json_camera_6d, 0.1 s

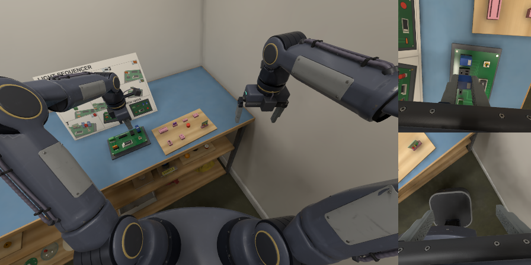R 188 -47 534, 0 60 80, 100 0 0, 110. L -317 -36 725, 0 60 80, 51 69 -51, 22. Camera 651, 0 -60 -80
{"right": {"position": [0.188, -0.047, 0.534], "rotation": [-0.005, -0.799, 0.601, 1.000, -0.004, 0.004], "gripper": 0.110}, "left": {"position": [-0.317, -0.036, 0.725], "rotation": [0.862, -0.407, 0.302, 0.507, 0.691, -0.515], "gripper": 0.022}}

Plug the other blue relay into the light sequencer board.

{"right": {"position": [0.188, -0.047, 0.534], "rotation": [-0.005, -0.799, 0.601, 1.000, -0.003, 0.004], "gripper": 0.110}, "left": {"position": [-0.321, -0.034, 0.726], "rotation": [0.874, -0.386, 0.295, 0.486, 0.697, -0.527], "gripper": 0.000}}
